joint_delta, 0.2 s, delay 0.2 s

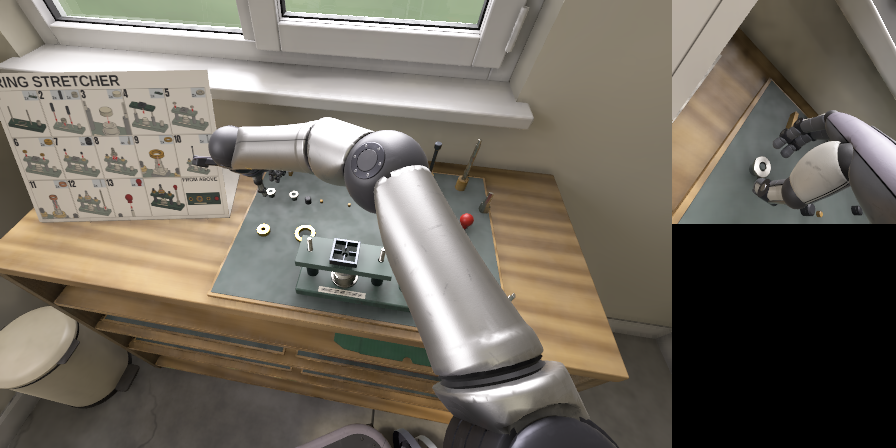R joints 107 6 49 58 87 66 -85, 658 -62 848, 0 0 -100, 77 -64 0, 35, tips 13 15 105, 20 62 105, 5 63 105, -8 34 55. Torso joints 682. Base. Head -20 51. Camera 123 -27 1348, 59 -21 -78, -34 -94 0

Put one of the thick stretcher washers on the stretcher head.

R472495488493485480518501t500500500i500501500m500502500r500500501 B500500500
